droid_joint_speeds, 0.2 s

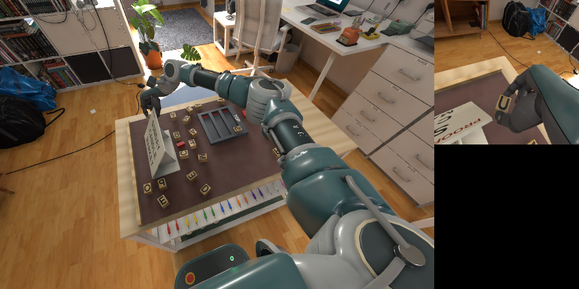R joints 78 20 -85 54 110 -51 -12, 674 41 64, -27 30 -92, 74 67 0, 14, tips 15 26 124, 15 66 125, 7 44 70, -10 40 62, -21 40 56. Torso joints 579. Base. Camera 123 -28 550, 54 -21 -81, -36 -93 0

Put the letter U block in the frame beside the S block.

[0.40, 0.79, -0.81, 1.19, -0.80, 0.94, 2.10, 1.00, 0.000, 0.000, 0.000, 0.000, 0.000, 0.000, 0.000, 0.000, -0.009, 0.000, -0.001, -0.008, -0.002, 0.000, -0.008, 0.000, 0.000, 0.000, 0.00]
